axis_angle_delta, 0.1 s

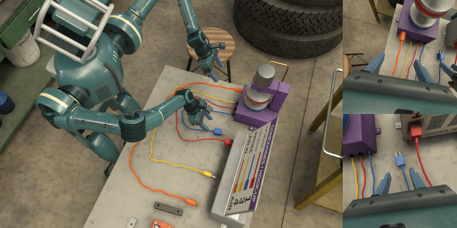R 517 111 64, 53 11 -84, 20 -98 0, 50. L 461 333 149, 53 7 -84, 14 -99 0, 80. Base. Camera 716 -506 1260, -27 42 -86, 88 47 -4

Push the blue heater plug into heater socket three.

right position: 0.8 0.0 -0.1; rotation: 0.00 0.00 1.00 1.0; gripper: 4.4
base: 0.0 0.0 0.0
